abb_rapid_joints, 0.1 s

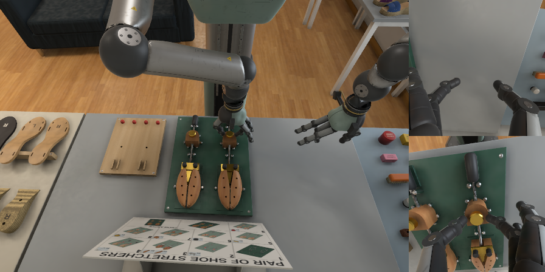R joints 81 4 -117 113 -68 -19 110, 309 9 66, 0 0 -100, 4 100 0, 34, tips 0 -27 145, 23 79 145, 0 24 146, -23 78 145. L joints 101 66 -125 127 -66 -11 58, 373 326 137, 0 0 -100, -2 100 0, 62, tips 0 41 145, 23 -102 129, 0 -39 146, -23 -102 129. Torso joints 902. Base. Camera 814 -42 775, -57 -5 -82, -5 100 -2
T_ROB_R: MoveAbsJ [81.5,3.7,-117.0,113.1,-67.6,-18.6,110.0], vmax, fine, tool0;
T_ROB_R: g_MoveTo 33.5;
T_ROB_R: Set_thumb [0.0,-27.1,144.7];
T_ROB_R: Set_index [23.0,78.7,144.6];
T_ROB_R: Set_middle [0.0,24.1,146.4];
T_ROB_R: Set_ring [-23.0,77.6,145.4];
T_ROB_L: MoveAbsJ [100.8,66.2,-125.4,126.6,-66.5,-11.2,57.8], vmax, fine, tool0;
T_ROB_L: g_MoveTo 61.9;
T_ROB_L: Set_thumb [0.0,40.6,144.9];
T_ROB_L: Set_index [23.0,-102.3,129.5];
T_ROB_L: Set_middle [0.0,-39.0,146.5];
T_ROB_L: Set_ring [-23.0,-102.2,129.5];
Set_torso [901.9];
Set_base [0.0,0.0,0.0];

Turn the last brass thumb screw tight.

T_ROB_R: MoveAbsJ [84.2,1.9,-120.1,113.3,-64.0,-17.0,83.4], vmax, fine, tool0;
T_ROB_R: g_MoveTo 34.9;
T_ROB_R: Set_thumb [0.0,-27.0,144.7];
T_ROB_R: Set_index [23.0,95.4,134.7];
T_ROB_R: Set_middle [0.0,24.9,146.4];
T_ROB_R: Set_ring [-23.0,96.8,133.6];
T_ROB_L: MoveAbsJ [100.7,66.1,-125.4,126.6,-66.4,-11.3,57.8], vmax, fine, tool0;
T_ROB_L: g_MoveTo 62.6;
T_ROB_L: Set_thumb [0.0,41.0,144.9];
T_ROB_L: Set_index [23.0,-102.5,129.4];
T_ROB_L: Set_middle [0.0,-39.2,146.5];
T_ROB_L: Set_ring [-23.0,-101.8,129.9];
